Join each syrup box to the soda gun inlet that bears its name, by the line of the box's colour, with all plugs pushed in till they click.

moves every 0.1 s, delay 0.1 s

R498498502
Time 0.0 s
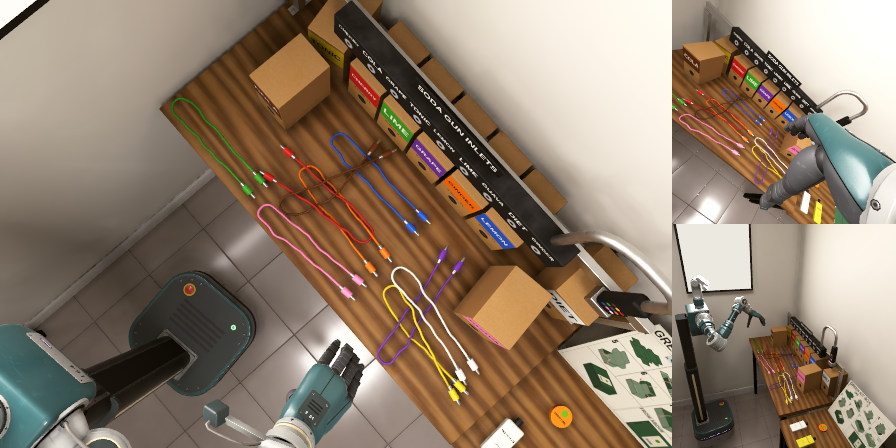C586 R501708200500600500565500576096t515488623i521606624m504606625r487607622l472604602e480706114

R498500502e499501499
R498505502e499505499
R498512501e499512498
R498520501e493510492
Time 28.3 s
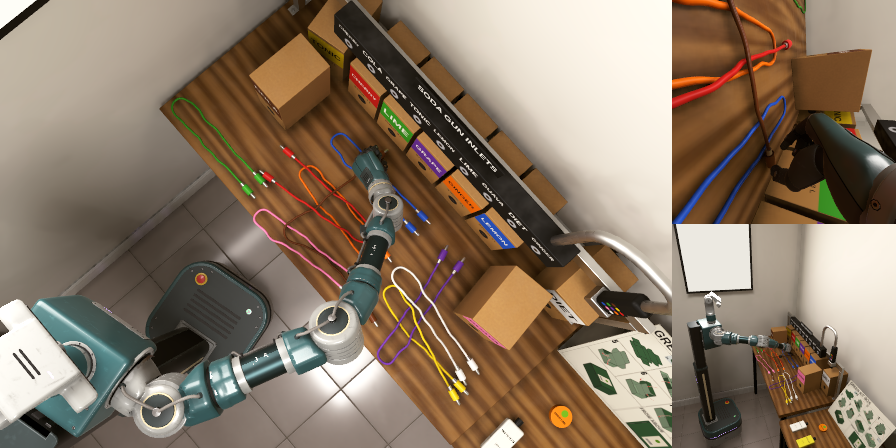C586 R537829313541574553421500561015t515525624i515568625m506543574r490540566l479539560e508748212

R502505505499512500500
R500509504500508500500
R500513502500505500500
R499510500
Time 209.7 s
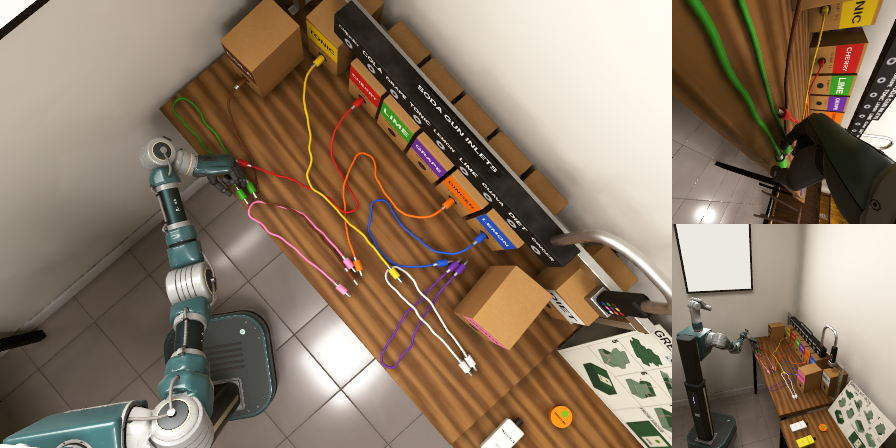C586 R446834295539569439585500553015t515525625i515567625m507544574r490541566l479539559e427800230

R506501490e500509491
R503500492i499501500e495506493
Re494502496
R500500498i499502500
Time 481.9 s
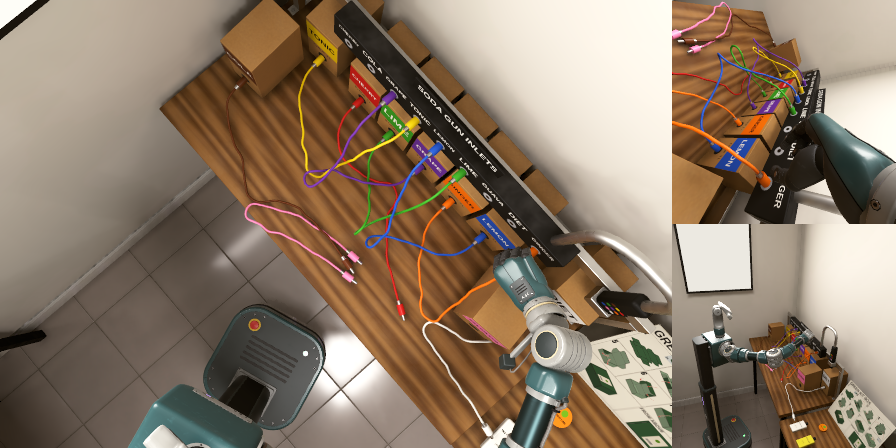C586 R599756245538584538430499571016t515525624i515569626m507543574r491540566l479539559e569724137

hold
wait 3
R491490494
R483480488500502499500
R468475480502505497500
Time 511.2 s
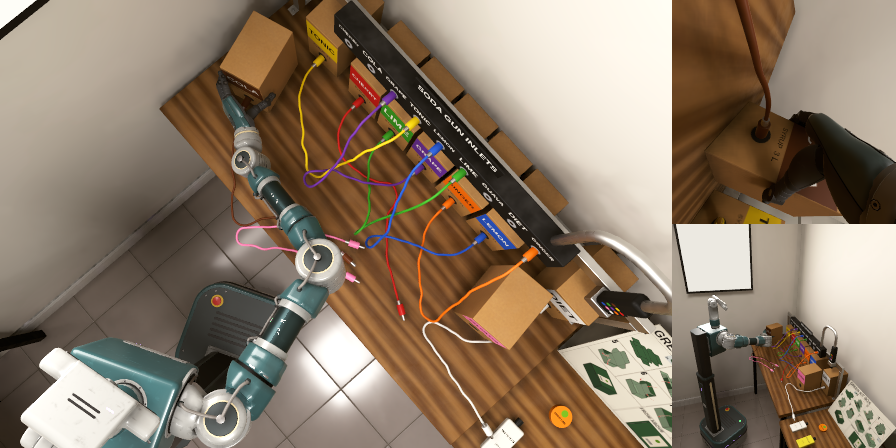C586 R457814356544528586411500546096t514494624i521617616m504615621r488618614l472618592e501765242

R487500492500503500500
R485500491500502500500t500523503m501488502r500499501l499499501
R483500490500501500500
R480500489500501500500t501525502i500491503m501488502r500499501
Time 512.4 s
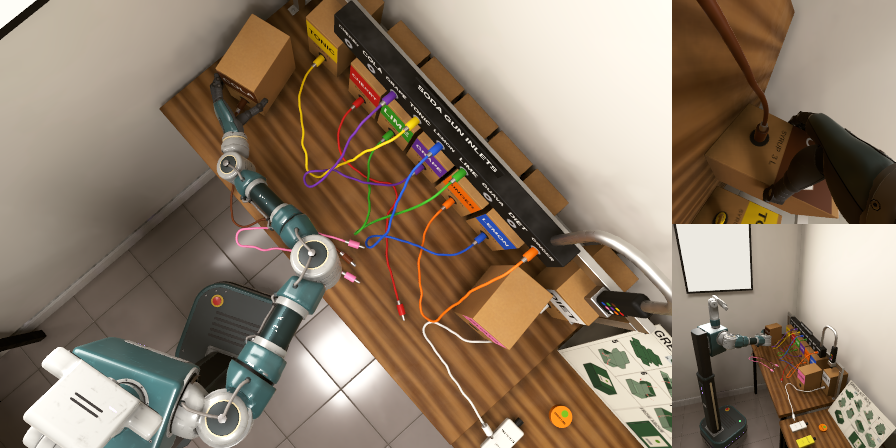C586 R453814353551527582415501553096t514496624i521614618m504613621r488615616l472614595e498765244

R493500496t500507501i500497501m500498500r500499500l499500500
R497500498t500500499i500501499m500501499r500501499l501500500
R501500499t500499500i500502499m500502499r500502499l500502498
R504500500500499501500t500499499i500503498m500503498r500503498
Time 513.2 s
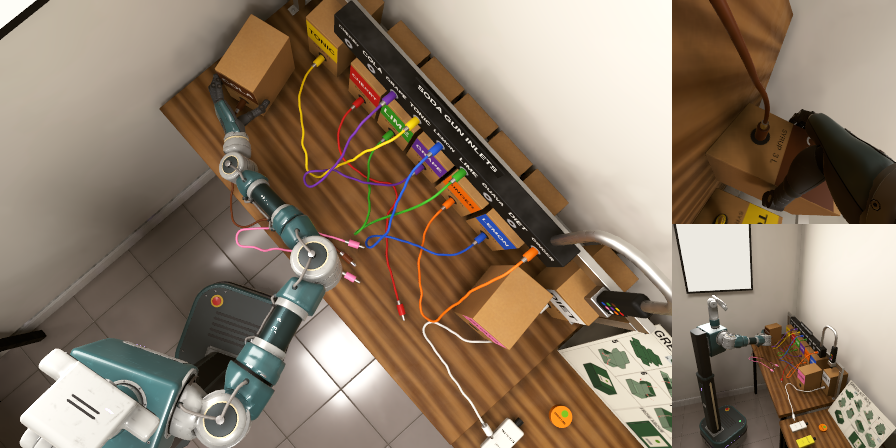C586 R453814353549527583414500551096t513486620i521623611m503621615r487622611l472618591e500764244

R483485481498504499500t498486493i500504498
R481478481497508498500t500492495i500498502r500501500l500501499
R479473485495512497500t502496496i500496503
R480471488494515496500t503497498i500497503
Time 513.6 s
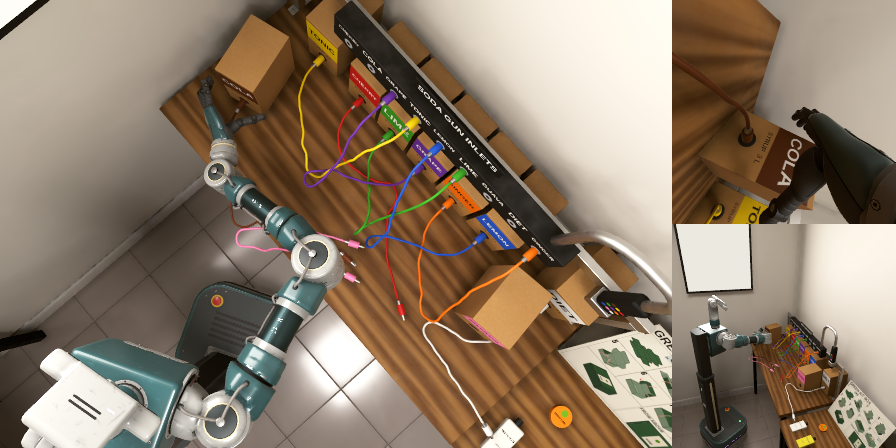C586 R448808346555529578418502557096t513471613i521626610m503624613r487625610l471621588e500760245

R481469491493515497500e474476517
R482471491493515497500e475478514
R486476492495512498500e478483511
R489484494496509499500
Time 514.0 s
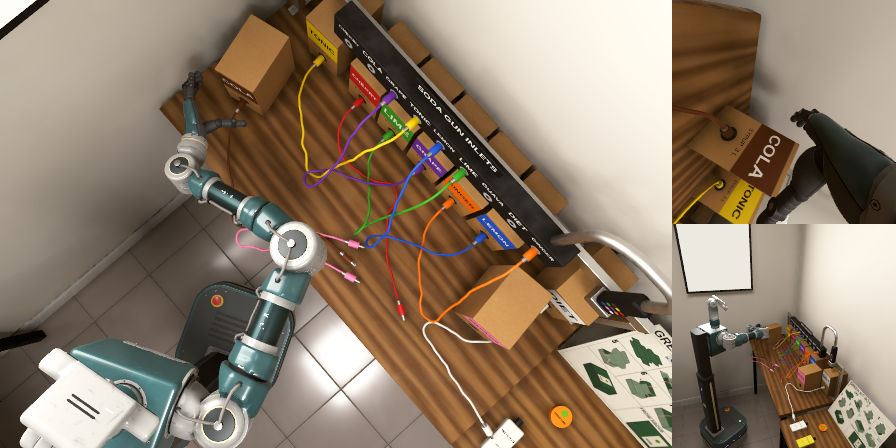C586 R442796342571533562432512572096t515469612i521624612m503624613r487625610l471621589e491750251

R495490497
hold
hold
hold
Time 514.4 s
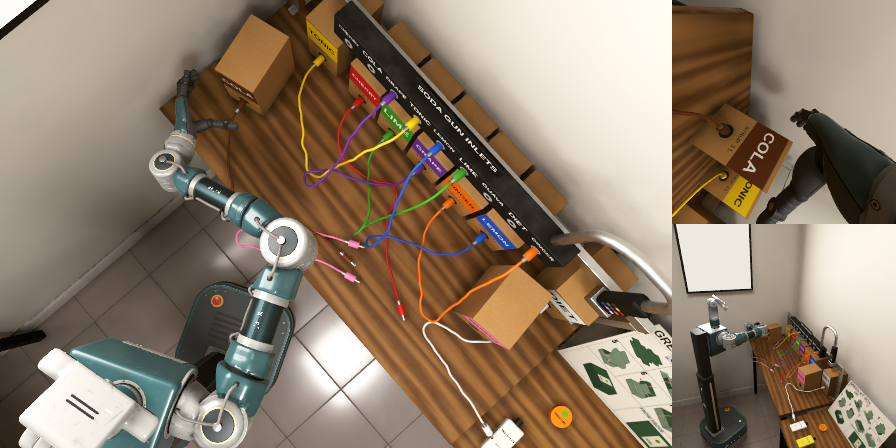C586 R440793341574534557436514575096t515469612i521624612m503624613r487625610l471621589e486748253

hold
hold
hold
R498500500
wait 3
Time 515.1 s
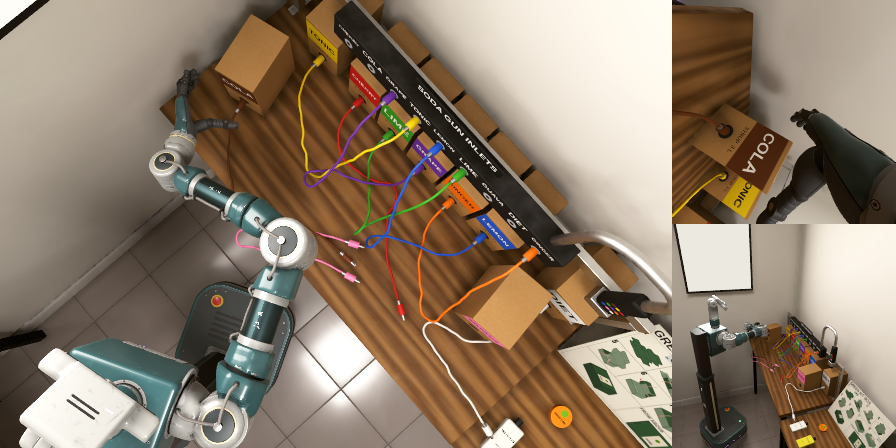C586 R440793341574534557436514575096t515469612i521624612m503624613r487625610l471621589e486748253

hold
R500499499
R501499498 B500502500
R502499498 B501503500
R502500497 B501504500
R503500497 B501505500
R505500496 B501506500
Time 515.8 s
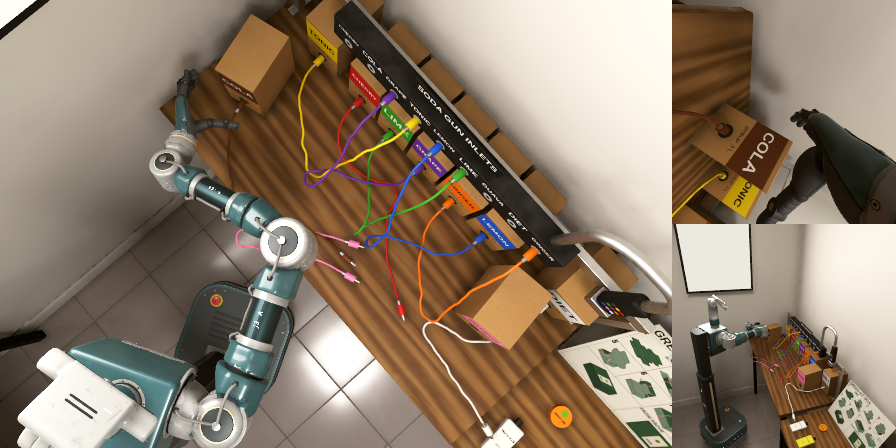C586 R440793341574534558436514575096t515469612i521624612m503624613r487625610l471621589e486748253

R505499495 B502508500
R505500495 B502508500
R507500495500501499500 B502510500
R508500494 B502510500
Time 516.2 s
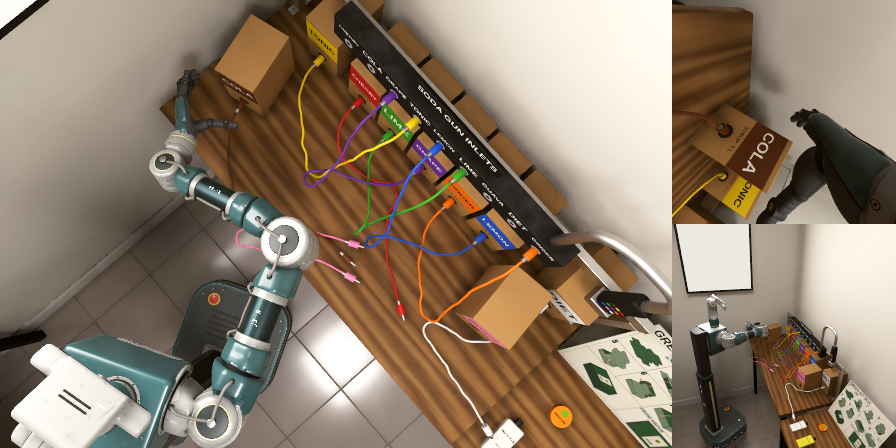C586 R440793341574534558436513575096t515469612i521624612m503624613r487625610l471621589e487748254

R509499493 B502511500
R509500493 B503512500
R510500493500500500500 B503513500
R510500492 B503514500
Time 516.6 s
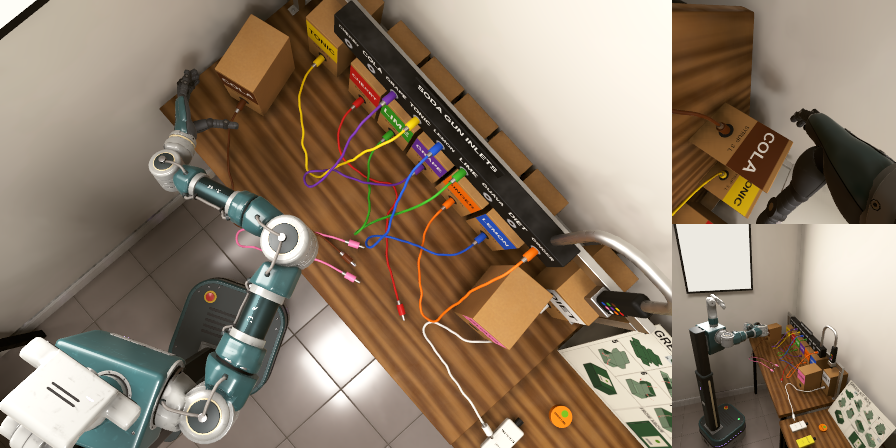C586 R440793341575534557436514576096t515469612i521624612m503624613r487625610l471621589e486748254

R511499492e512497494 B503514500
R512499491e512496494 B503515500
R512499491e513497493 B503516500
R512500491e514499492 B503516500
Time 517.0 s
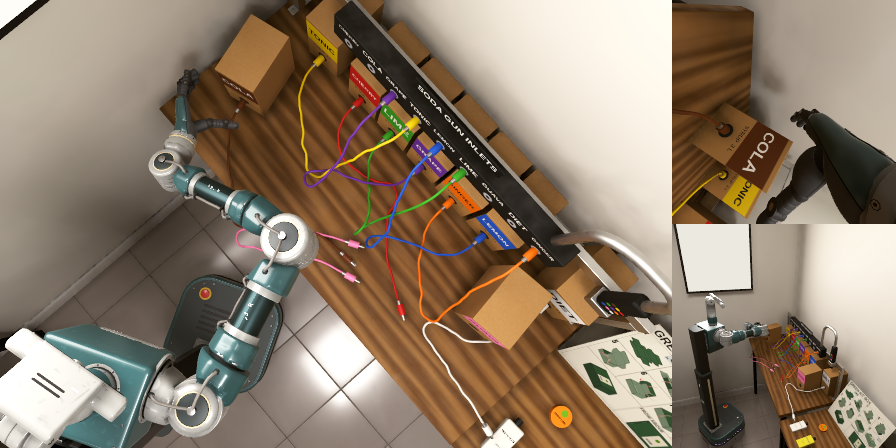C586 R440793341575534557436514576096t515469612i521624612m503624613r487625610l471621589e486746255

R513498491e515498491 B504517500
R514500491e513498492 B504517500
R514500491 B504518500
R513500490 B504518500
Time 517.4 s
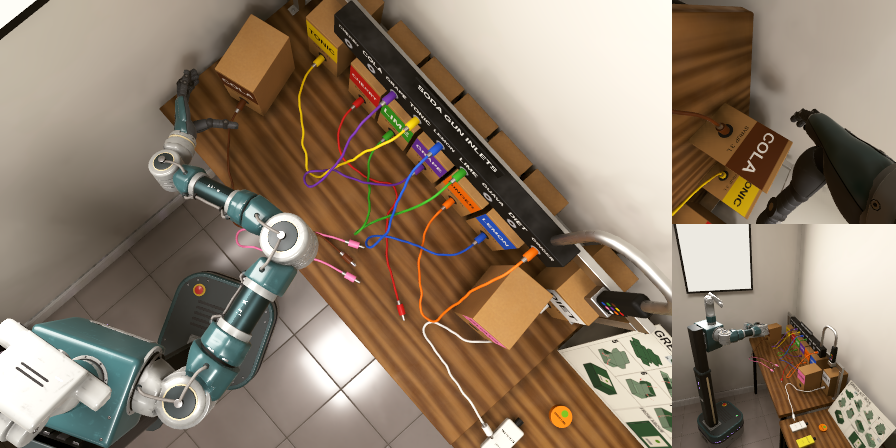C586 R440793341575534557436514576096t515469612i521624612m503624613r487625610l471621589e486746255

R514499489 B504518500
R514500490 B504518499
R515500490 B504518500
R514500490 B504518500
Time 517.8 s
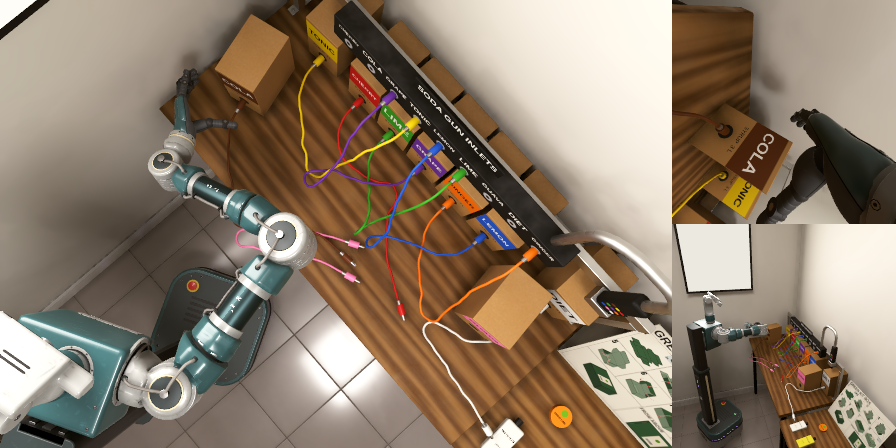C586 R440793341575534557436514576096t515469612i521624612m503624613r487625610l471621589e485745255

R514500490 B504518500
R514499490 B503518500
R514499490e513497488 B503518500
R513499491e513495488 B504517500
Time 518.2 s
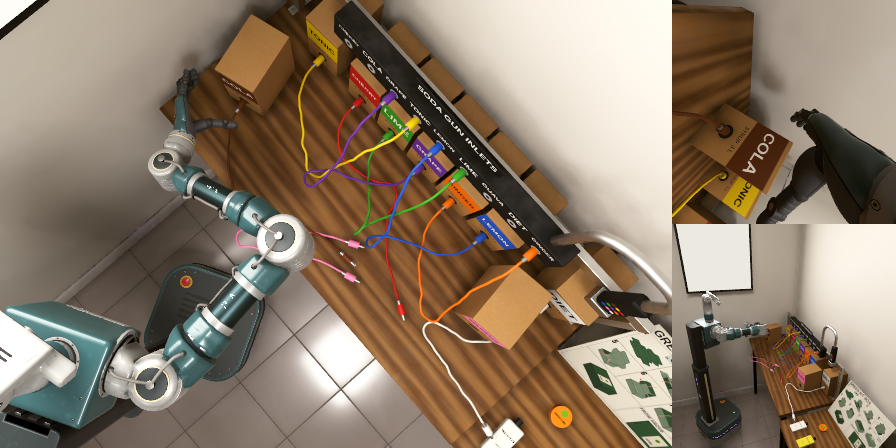C586 R440793341575534557436514576096t515469612i521624612m503624613r487625610l471621589e484745253

R513499491 B504517499
R513500491 B504516500
R513500491500500500500 B503516500
R511499491 B503515500
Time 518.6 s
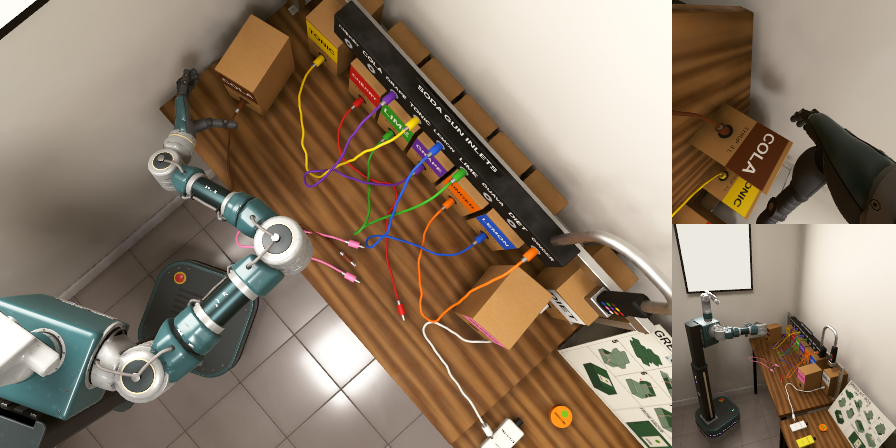C586 R440793341575534557436514576096t515469612i521624612m503624613r487625610l471621589e483744252

R511500492 B503515500
R510500492 B503514500
R510500493 B503514500
R510499493 B503513499
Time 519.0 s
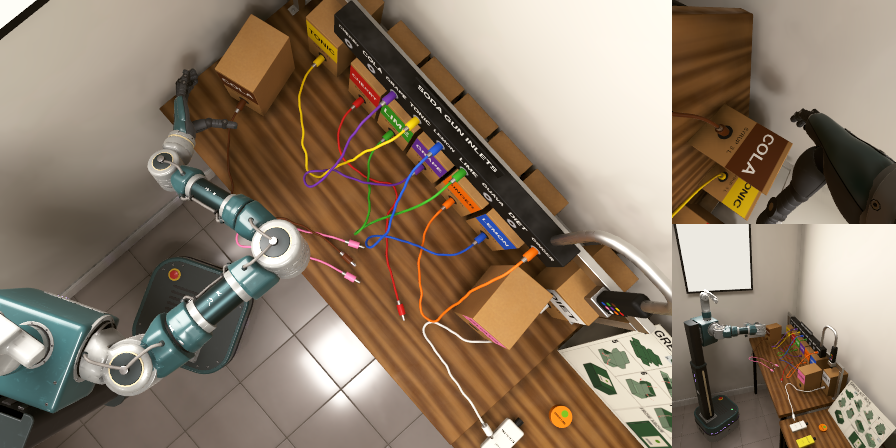C586 R439793341575534557436514575096t515469612i521624612m503624613r487625610l471621589e482744251

R509499493 B503512500
R508499494e506495492 B502511500
R507500495e505496493 B502510500
R506499495 B502509500
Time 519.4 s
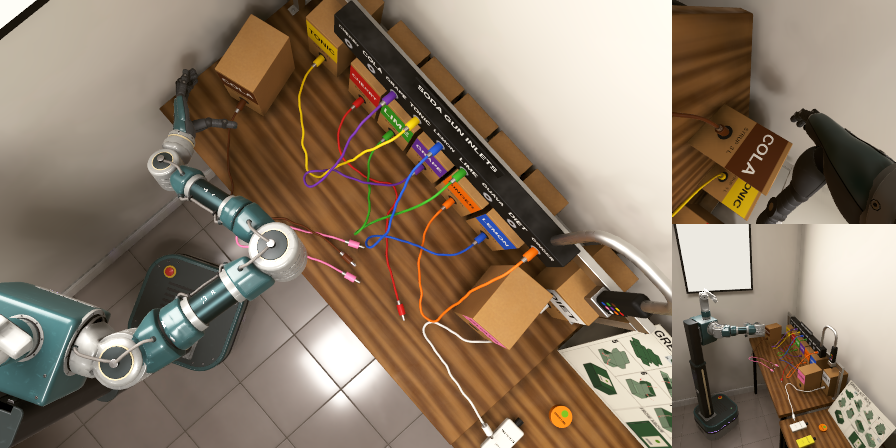C586 R439793342575534557436514575096t515469612i521624612m503624613r487625610l471621589e480743250

R505500495 B502507500
R505500496 B501506500
R504500496 B501506500
R502499496 B501505500
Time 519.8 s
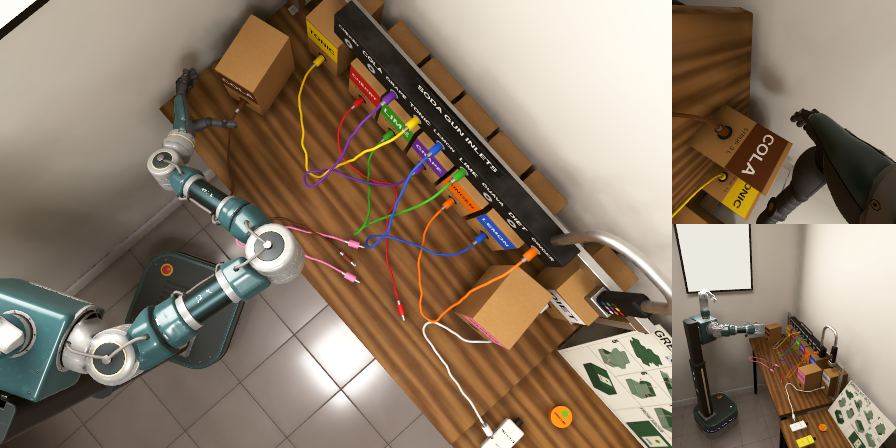C586 R439793342575534557436514576096t515469612i521624612m503624613r487625610l471621589e480743249

R501499498 B501504500
hold
R501499499
hold
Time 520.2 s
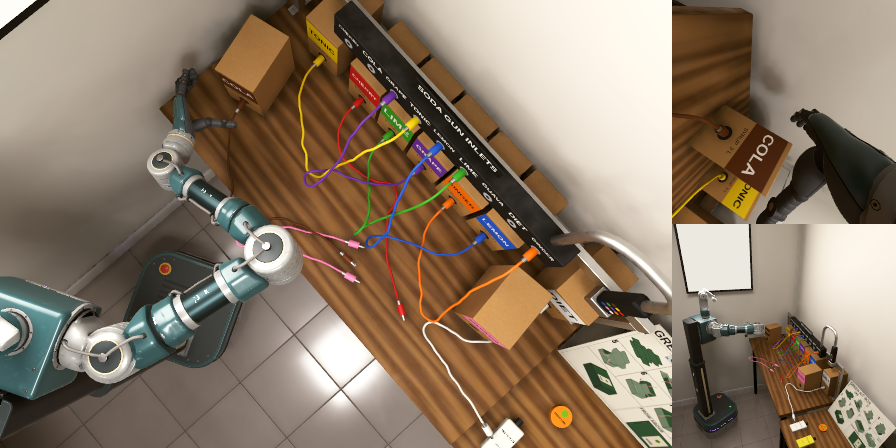C586 R439793342575534557436514576096t515469612i521624612m503624613r487625610l471621589e479743248

hold
hold
hold
Rt503500501i502495504m501495505r499495505l495496505
Rt504499502i502495505m501495506l498492508
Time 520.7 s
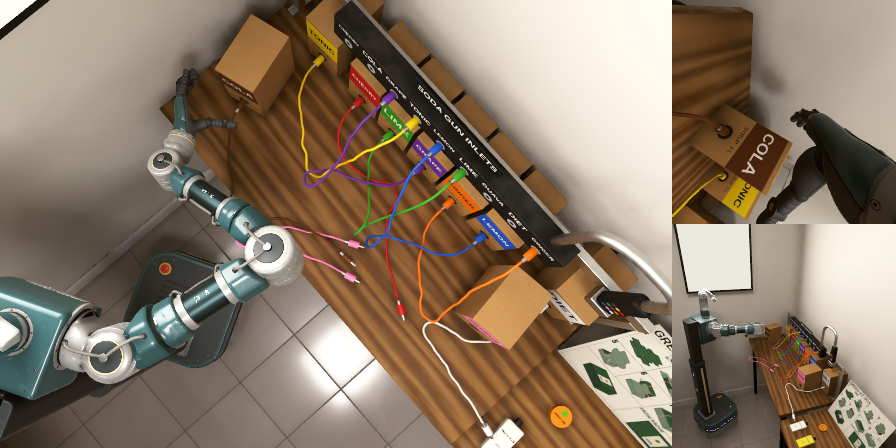C586 R439793342575534557436514576096t515469612i521624612m503624613r487625610l471620589e479743248

Rt504499501i501495504m500495505r499495505
Rt504499500i500494504m500495505r500495505l502493506
Rt510497498i500494504m500494505r500495504
Rt509499499i500494504
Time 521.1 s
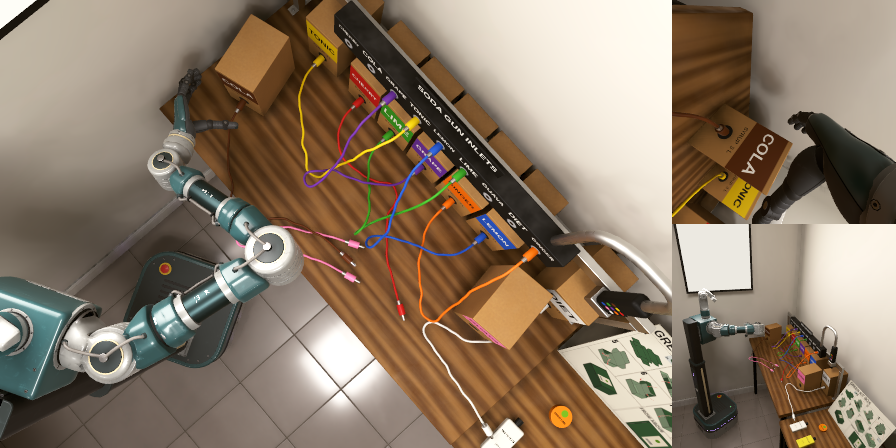C586 R439793341575534557436514576096t520469614i522618617m504618619r486619616l469612597e479743248

Rt510499499i500494503m500500502
Rt513499498i500498502
Rt512499498
Rt515499496i500501500l500499500
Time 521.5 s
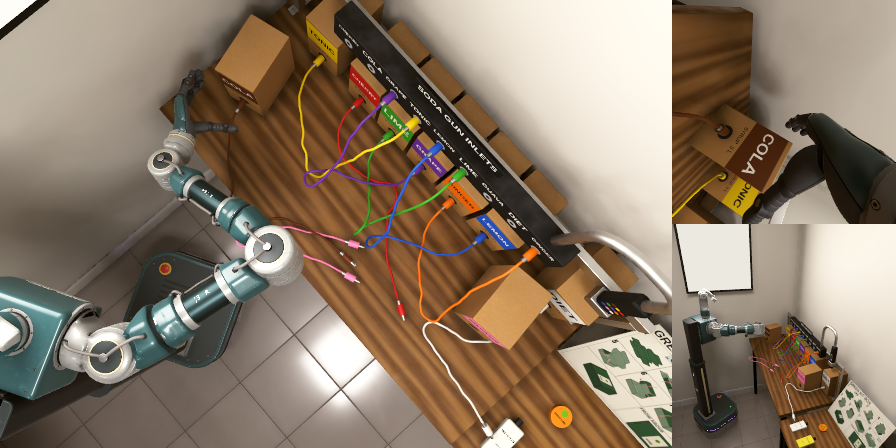C586 R439793341575534557436514576096t533468613i522611622m504616623r487615619l470610599e479743248

Rt517498494i500502499
Rt517498493
Rt516499492i500502499l500499501
Rt513500494i500503499m500501500l501498502
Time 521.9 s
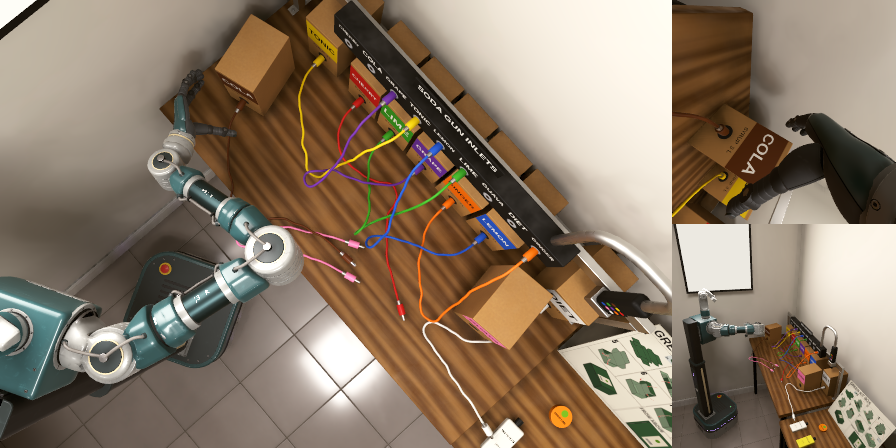C586 R439793341575534557436514576096t555473610i522613621m504616623r487615619l470608599e479743248

Rt523526497i501509495m500506499r500502499l501499501
Rt530572489i503518488m500520493r499511495l498503498
Rt509606475i504525479m500523490r497521487l494508494
Rt477602471i503519484m500527482r497520486l491513488
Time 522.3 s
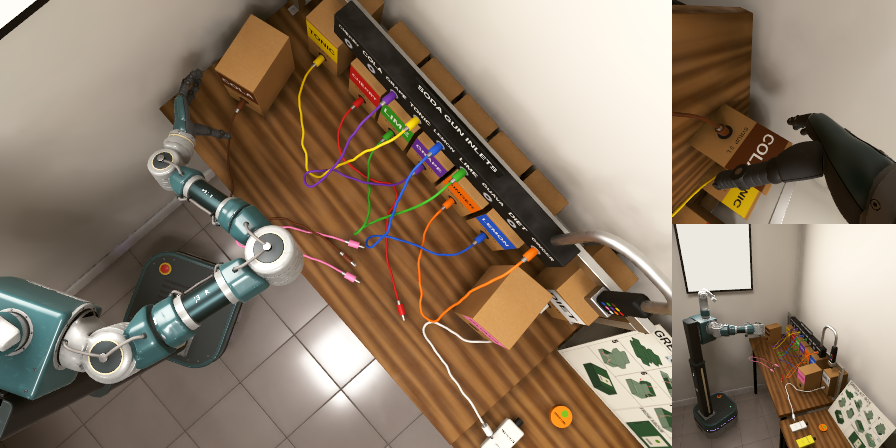C586 R439793341575534557436514576096t585499604i523622616m504625622r486619617l470608600e479743248

Rm500515488r498513490
Rt474527492i501505495m500510491r498510491l496506493
Rt488508499i500501498m500505495r499507493
Rt491505499l498503497
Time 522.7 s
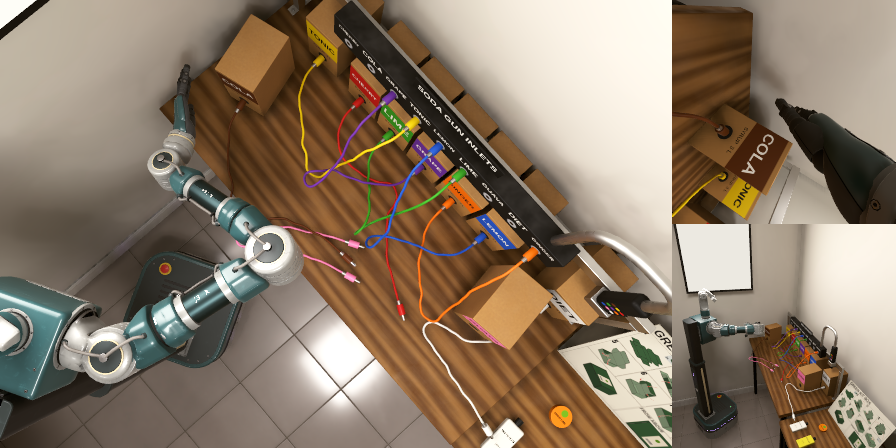C586 R439793342575534557436514576031t565599575i526640601m504650605r483640602l462619590e479743248

Ri498491509m500488511r502488511l503494506
Ri498496505r503488511l505492508
Ri498495505m500487511r503488511l504493507
Ri498491507m500486509r502486509l502493506
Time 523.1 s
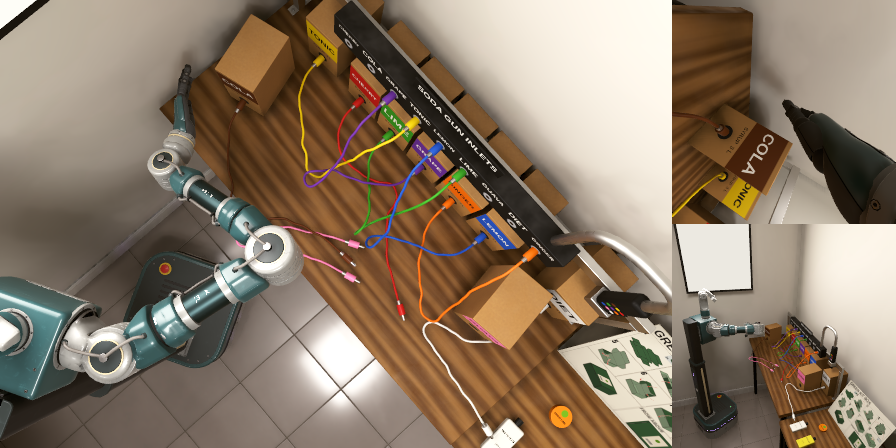C586 R439793342575534557436514576019t556604574i524635606m504641613r485633609l465613596e479743248

Ri499489508m500488507r501486508
Ri499488508m500490506r501489506
Ri499490506m500492503r500493503
Rm500494502
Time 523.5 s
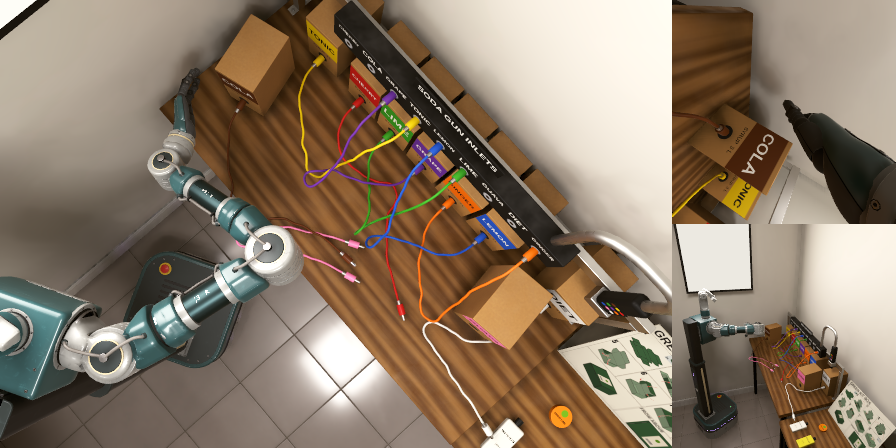C586 R439793341575534557436514576004t556604574i522618618m504628622r486619618l466608600e479743248

Rm500495501
Rm500495501r500499500
Rm500495501
Rm500496500
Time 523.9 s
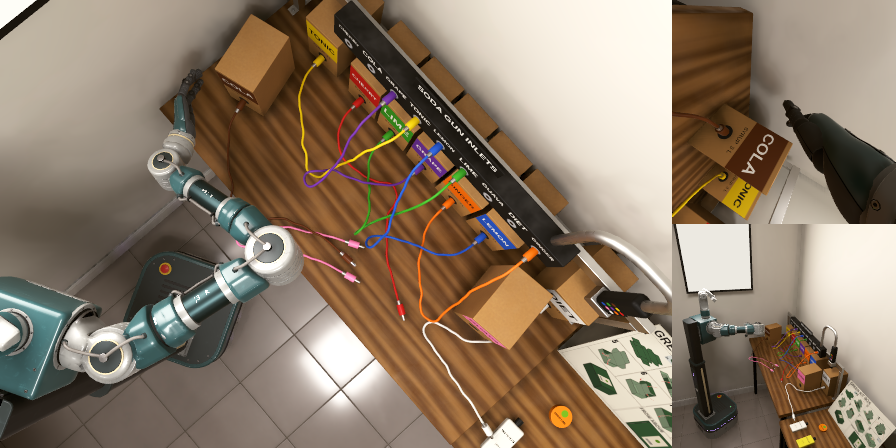C586 R439793341575534557436514576000t556604574i522615620m504621623r486615619l466608600e479743248

hold
Rm500499500
R497501500498504498500
R496503501496507496500
R493505503494511494500
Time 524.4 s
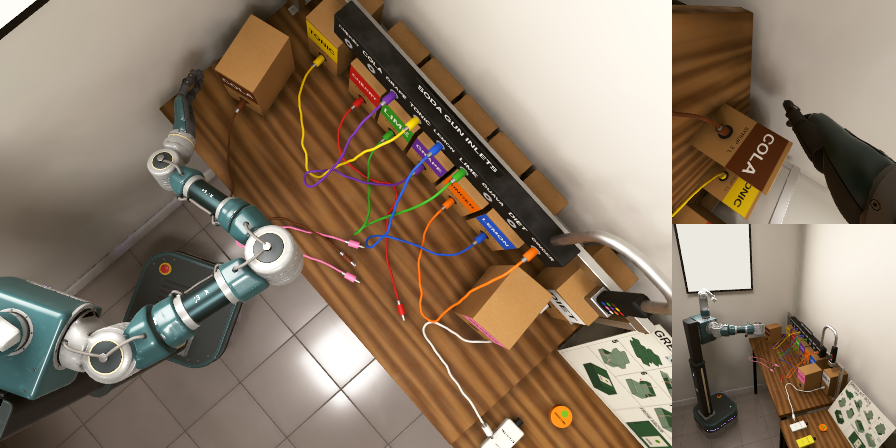C586 R440793341576534556437515577000t556604574i522615620m504617624r486615618l466608600e479743249

R493507504492513494500
R493507503491514494500
R494507503491514494500
R493506503491514495500
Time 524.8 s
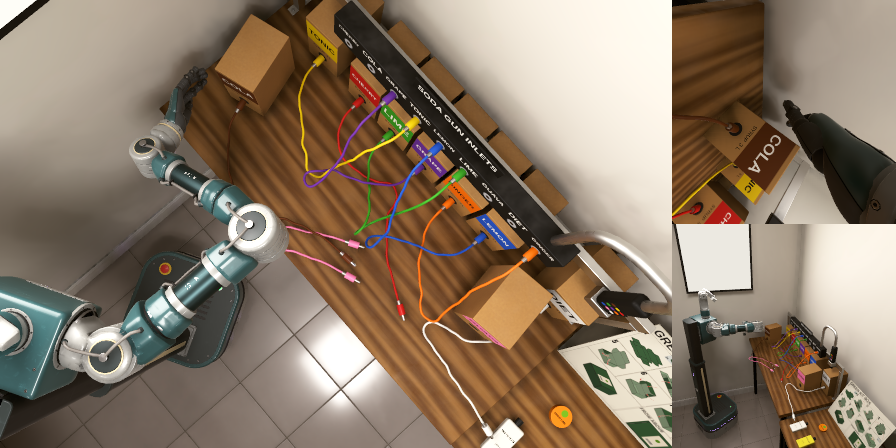C586 R438796343586532539452528584000t556604574i522615620m504617624r486615618l466608600e471743260

R493507503491514495500
R494508505491513496500e473501523
R497509508491513496500e473503521
R504511517492511497500
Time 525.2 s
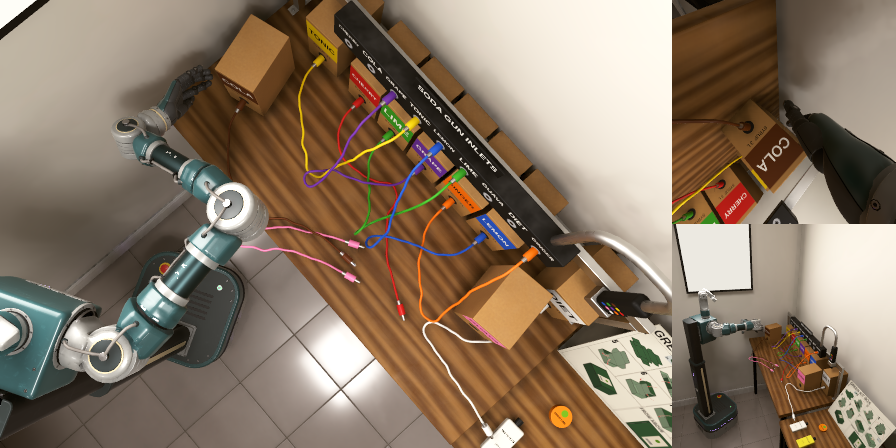C586 R436799343594530517471541586000t556604574i522615620m504617624r486615618l466608600e460744270

R510516525493509498500
R516517529
R517516529
R518515529
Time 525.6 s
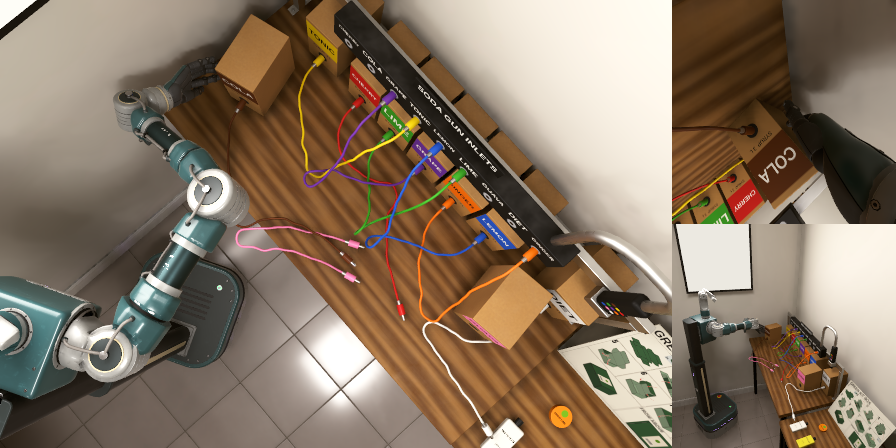C586 R441806353596527502484551585000t556604574i522615620m504617624r486615618l466608600e450749277

R517515529
R517514529e484511507
R516514529e481511508
R515512526
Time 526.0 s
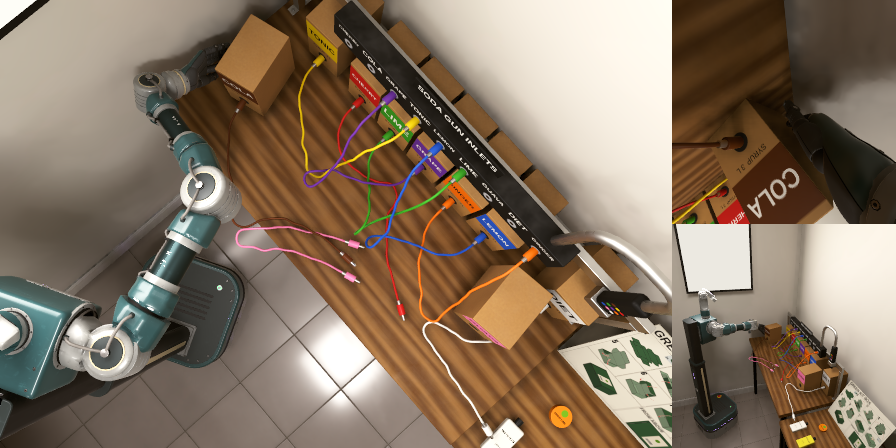C586 R448812363596527501484551585000t556604574i522615620m504617624r486615618l466608600e445753279

R512510519
R511505508501501501500
R511502497501502501500
R511501490500503500500
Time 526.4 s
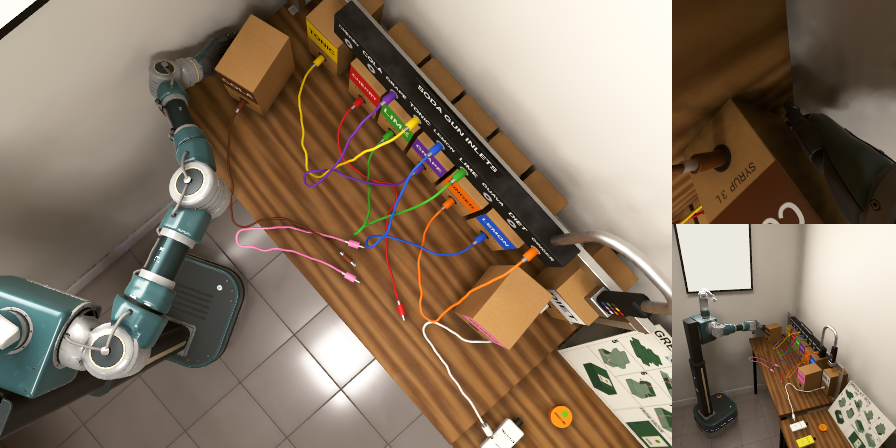C586 R454816371596528500485550585000t556604574i522615620m504617624r486615618l466608600e441757281

R511501488500504500500
R512500488500506499500i501497502m501496501
R514501487499507499500i502493503m502491503
R516501487499508499500i503489505m503484505r501498502
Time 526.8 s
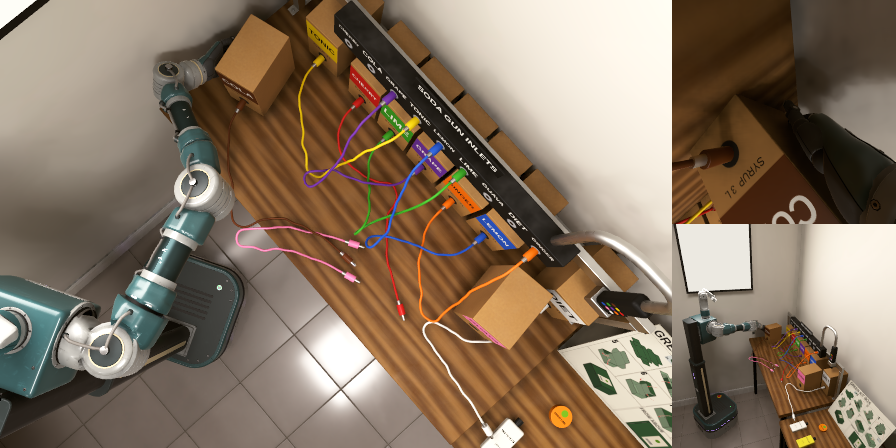C586 R456816369596529498487549586003t556604574i521620617m503623621r486618617l466608600e443756280

R518501485499509499500i504486507m504484505r502495504
R519501484498510498500i505490505r502491505
R520501483497511498500i505490505r502488505
R520502483497511498500i504485507m503484505r501489504
